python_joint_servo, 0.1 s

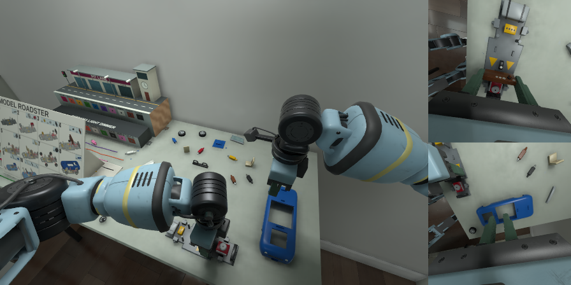R joints 94 36 -71 111 79 -102 3, 450 -151 169, 1 0 -100, 93 -37 1, 17. L joints 87 16 -89 107 -114 91 -22, 376 11 41, 0 1 -100, 93 -37 0, 64. Torso joints 453. Base. Head 0 42. Camera 169 0 575, 74 0 -67, 0 -100 0
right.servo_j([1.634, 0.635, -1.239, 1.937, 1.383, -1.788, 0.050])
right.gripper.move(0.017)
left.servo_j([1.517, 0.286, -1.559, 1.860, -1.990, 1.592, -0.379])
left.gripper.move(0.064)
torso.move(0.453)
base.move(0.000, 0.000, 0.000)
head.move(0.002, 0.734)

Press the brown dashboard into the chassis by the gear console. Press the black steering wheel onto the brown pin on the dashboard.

left.servo_j([1.498, 0.285, -1.575, 1.846, -2.015, 1.570, -0.385])
left.gripper.move(0.054)
